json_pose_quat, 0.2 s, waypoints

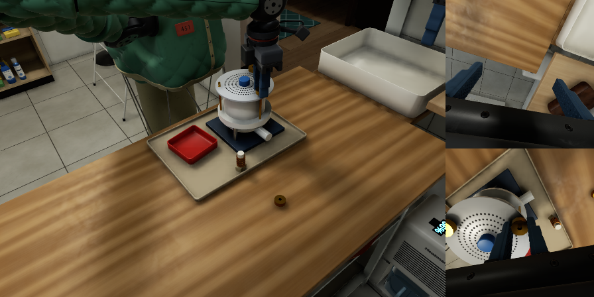R 623 -164 168, 0 0 -100, 91 -41 0, 23. L 886 55 322, 0 0 -100, 0 100 0, 110. Camera 1071 -658 604, -56 46 -69, 67 75 -5
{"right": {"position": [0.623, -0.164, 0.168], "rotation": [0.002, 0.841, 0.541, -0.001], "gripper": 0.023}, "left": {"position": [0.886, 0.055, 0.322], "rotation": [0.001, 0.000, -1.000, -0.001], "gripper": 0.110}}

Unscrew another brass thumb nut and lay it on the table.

{"right": {"position": [0.623, -0.164, 0.167], "rotation": [0.001, 0.679, 0.734, 0.000], "gripper": 0.013}}
